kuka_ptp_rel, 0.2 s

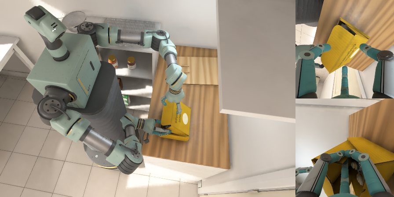R joints 67 21 -128 114 26 -132 21, 519 -100 117, 98 -1 -21, -17 50 -85, 0, tips 0 -5 146, 5 3 146, -9 6 146. L joints 81 15 -80 90 117 -117 -8, 526 18 216, 7 -3 -100, 51 86 1, 82, tips 0 51 147, 42 -24 147, -42 -24 147. Torso joints 494. Base. Camera 477 -448 1099, -10 48 -87, 99 17 -2

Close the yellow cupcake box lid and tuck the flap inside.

R: PTP_REL {A1 -0.07, A2 -0.03, A3 -0.04, A4 -0.09, A5 -0.05, A6 0.00, A7 0.04}
R: GRIP(16.6)
L: PTP_REL {A1 -0.67, A2 -4.06, A3 0.23, A4 -3.54, A5 -0.91, A6 -0.94, A7 0.82}
L: GRIP(83.8)
